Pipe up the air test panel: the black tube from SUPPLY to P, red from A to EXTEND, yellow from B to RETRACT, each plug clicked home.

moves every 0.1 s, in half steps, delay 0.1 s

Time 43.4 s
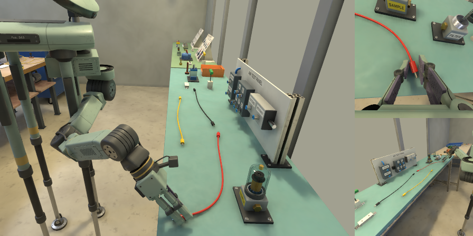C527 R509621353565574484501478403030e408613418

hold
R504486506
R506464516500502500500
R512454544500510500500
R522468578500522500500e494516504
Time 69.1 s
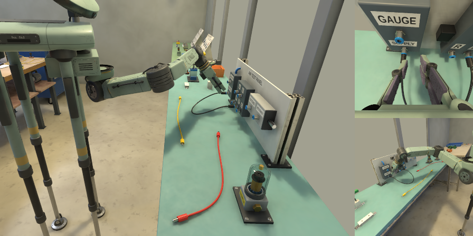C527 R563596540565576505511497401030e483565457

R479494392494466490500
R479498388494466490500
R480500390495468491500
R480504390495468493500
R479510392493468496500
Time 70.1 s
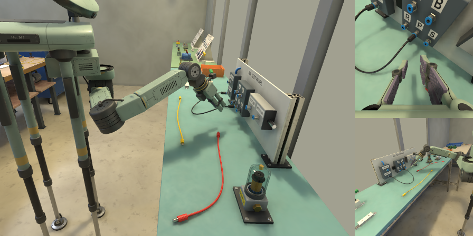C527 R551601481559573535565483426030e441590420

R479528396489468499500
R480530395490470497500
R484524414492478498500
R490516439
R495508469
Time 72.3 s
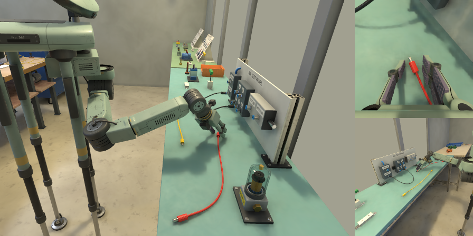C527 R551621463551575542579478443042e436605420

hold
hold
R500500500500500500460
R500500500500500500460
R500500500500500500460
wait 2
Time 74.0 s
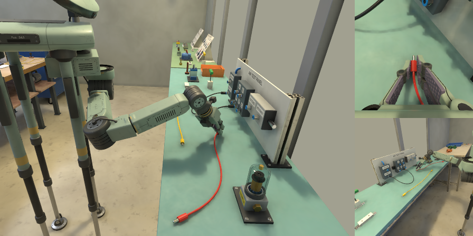C527 R552616466553575541577479440013e438600420

R509454564506534505500
R509456569506536505500
R509456569508538506500e533444514
R508458566509538504500e540448519
R508458566509538504500
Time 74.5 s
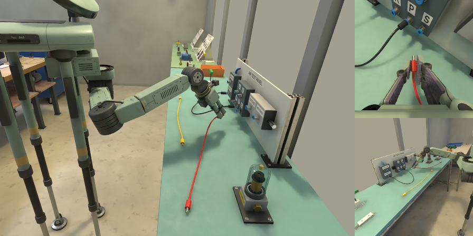C527 R554604483559576526554486417013e446585423

R509456569510538503500
R509458569510538503500
R510456567508538502500
R511456568508538502500
R515462561508536502500
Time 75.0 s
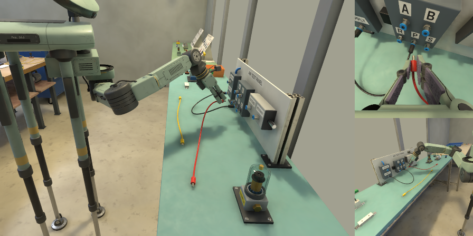C527 R557592502564576510522495403013e460568433

R522470551508532502500
R526480533506522501500
R529490514
R523498502501504498500
R512500499
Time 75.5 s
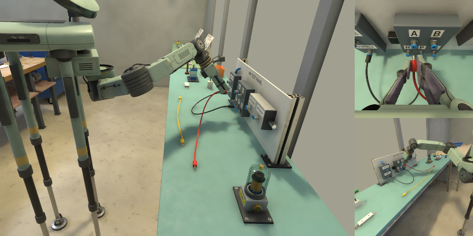C527 R563586511564577501501500400013e469561443

R503500499500500500500
hold
hold
hold
R513500500500504500500
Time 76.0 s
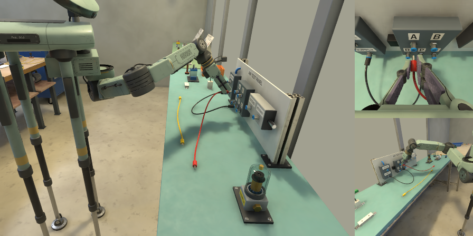C527 R564586511564577501501500400013e469561443

R524502501500508500500
R523502502500506500500
R515500501
R513498500
R516502499501500498500
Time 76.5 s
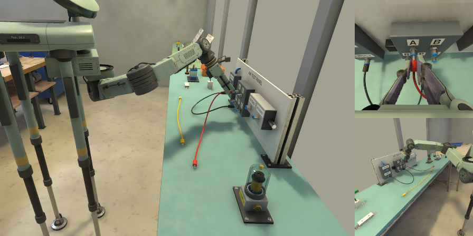C527 R569586511564577498497500400013e472561446

R512504497
hold
R508502497499502497500
hold
hold
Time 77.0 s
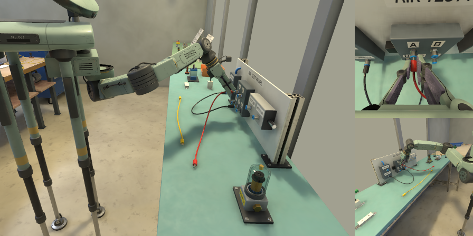C527 R570586511564576498497500400013e472561447

R512504497
R517504497500500496500
R521506497
R527506495
hold
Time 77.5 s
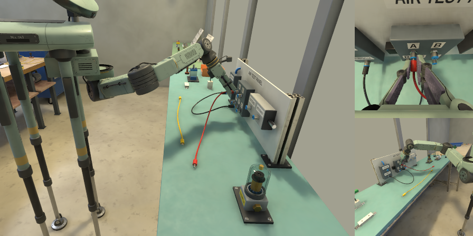C527 R571586511564577498497500400013e473561447

R522508495501502494500
hold
hold
R525508494
R529510494499502493500
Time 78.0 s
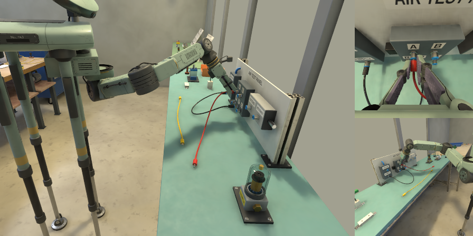C527 R571586511564577498497500400013e473561447

R534510494500502491500
R538512494
hold
hold
R524510496501502494500
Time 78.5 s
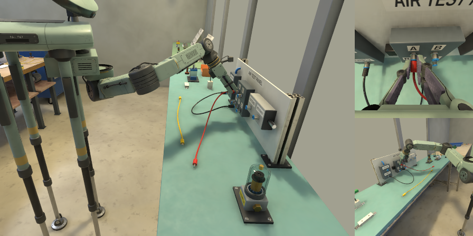C527 R572586511565576498497500400013e474561448

R515510496500502496500
R505508498498500499500
R498506499499500502500
R498506499
hold
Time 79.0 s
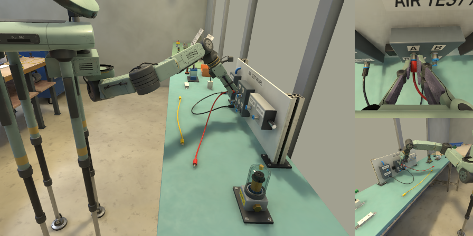C527 R572586511565576498497500400013e473561447

hold
R500500500500500500500
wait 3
R500500500500500500516
hold
hold
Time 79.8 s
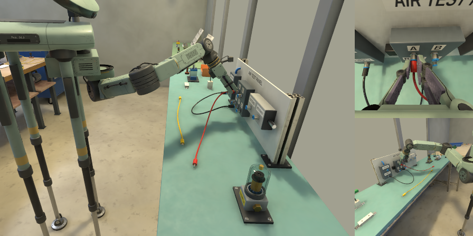C527 R572586511565576498497500400021e473561447

hold
hold
hold
R494494499
R480480499499500502500
R468472489499506502500e486490491
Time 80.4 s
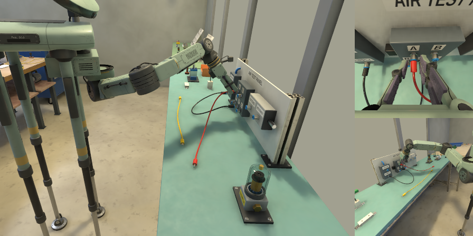C527 R571585511565576498497500400029e472560447

R464480465497520501500e489504486
R465494443496530498500e484502483
R469508436495536497500e479494483
R472516433495538497500
R472522433494538499500
